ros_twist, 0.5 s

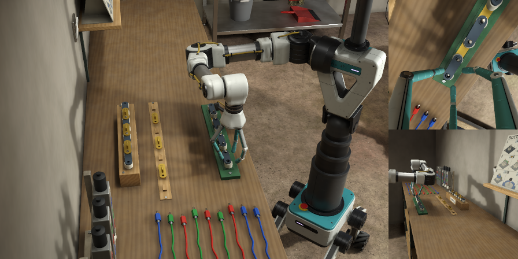R 511 -205 61, 0 0 -100, -72 69 0, 49, tips 0 -31 200, 27 16 199, -27 15 199. Base. Camera 1627 475 1185, -63 -48 -61, -60 80 0

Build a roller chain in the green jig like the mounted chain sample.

twist: {linear: {x: -0.002, y: 0.003, z: -0.016}, angular: {x: 0.00, y: 0.00, z: 0.00}}
gripper: {position: 0.050}
thumb: {thumb_x: 0.000, thumb_y: 0.000, thumb_z: 0.000}
index: {index_x: 0.000, index_y: 0.000, index_z: 0.000}
middle: {middle_x: 0.000, middle_y: 0.000, middle_z: 0.000}
cmd_vel: {linear: {x: 0.000, y: 0.000}, angular: {z: 0.000}}
